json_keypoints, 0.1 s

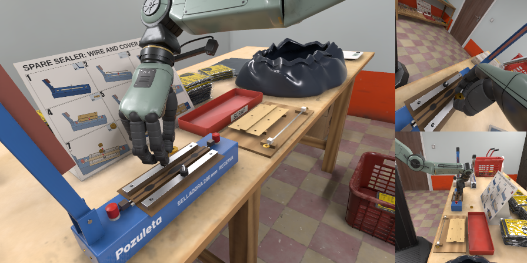R 115 601 100, 0 0 -100, -100 7 0, 17, tips 21 38 149, 31 73 150, 8 74 149, -13 52 67. Base. Camera -239 406 352, 83 28 -48, 27 -96 -9
{"arm": {"points": [115.4, 600.9, 220.2, 133.7, 599.5, 100.2, 97.3, 602.0, 100.2], "thumb": [20.7, 37.6, 148.7], "index": [31.1, 72.6, 150.0], "middle": [8.0, 74.0, 149.3], "ring": [-13.4, 51.6, 67.0]}, "base": [0.0, 0.0, 0.000]}

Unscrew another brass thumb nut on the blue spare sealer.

{"arm": {"points": [114.4, 602.4, 219.9, 125.3, 601.3, 99.9, 103.3, 602.9, 99.9], "thumb": [19.7, 49.6, 144.7], "index": [30.1, 66.6, 148.0], "middle": [7.8, 69.4, 147.5], "ring": [-13.4, 51.6, 66.9]}, "base": [0.1, 0.0, 0.000]}
